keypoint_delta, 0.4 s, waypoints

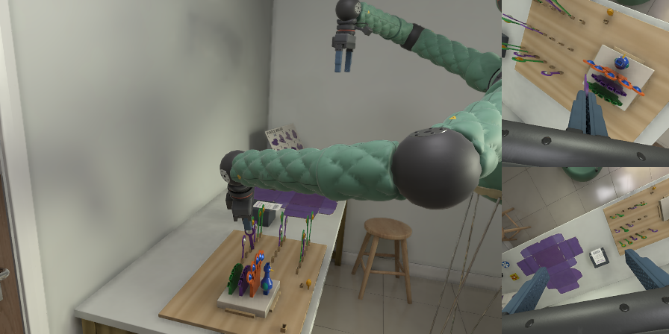R 342 24 1498, 0 100 0, -49 0 -87, 110. L 5 447 1017, 14 90 41, -6 42 -91, 2. Camera 688, 1 26 96, 100 -3 0

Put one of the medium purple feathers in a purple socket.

R500500501500500499500500499 L470520415524477541501483527
